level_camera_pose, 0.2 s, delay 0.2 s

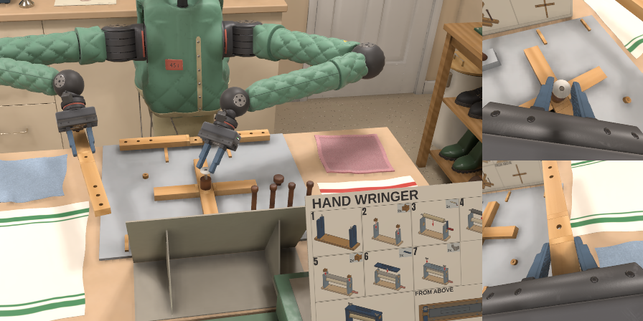R -423 936 1400, 29 63 -72, -93 1 -37, 40. L -72 960 1367, -37 65 -66, -87 0 48, 30. Base. Camera 1060, 2 56 83, 100 -3 0
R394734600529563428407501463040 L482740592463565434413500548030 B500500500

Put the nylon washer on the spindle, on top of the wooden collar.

R394734600529563428407501463030 L482741592463565434413500548000
